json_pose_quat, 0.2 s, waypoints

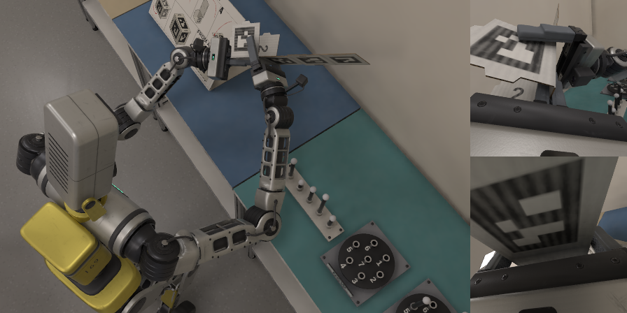R 649 -73 1185, 62 75 21, 56 -25 -79, 104. L 608 -72 1164, 42 -88 21, -78 -47 -41, 1. Camera -45 -550 2265, 32 27 -91, 62 -79 -2
{"right": {"position": [0.649, -0.073, 1.185], "rotation": [0.613, -0.629, 0.018, -0.478], "gripper": 0.104}, "left": {"position": [0.608, -0.072, 1.164], "rotation": [0.267, 0.448, -0.441, 0.731], "gripper": 0.001}}

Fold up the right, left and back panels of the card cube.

{"right": {"position": [0.631, -0.072, 1.182], "rotation": [0.626, -0.606, -0.032, -0.489], "gripper": 0.101}, "left": {"position": [0.589, -0.074, 1.153], "rotation": [0.236, 0.400, -0.499, 0.732], "gripper": 0.000}}
